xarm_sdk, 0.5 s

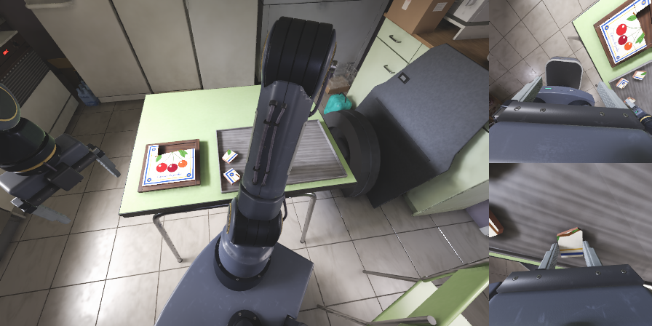R 113 -481 28, 0 0 -100, -52 -85 0, 48. L 373 -59 318, 0 0 -100, 0 -100 0, 110. Base. Head -60 55. Camera 7 -64 685, 28 -49 -82, -87 -49 0
right.set_servo_cartesian([112.9, -481.1, 28.2, -180.0, 0.2, -31.4])
right.set_gripper_position(368)
left.set_servo_cartesian([372.9, -58.7, 317.7, -179.9, 0.1, 0.0])
left.set_gripper_position(850)
base.move(0.0, 0.0, 0.0)
head.move(-60.3, 55.4)

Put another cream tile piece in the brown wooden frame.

right.set_servo_cartesian([115.4, -480.8, 44.3, -180.2, -0.2, -30.9])
right.set_gripper_position(273)
left.set_servo_cartesian([372.8, -58.7, 317.8, -180.0, 0.0, 0.0])
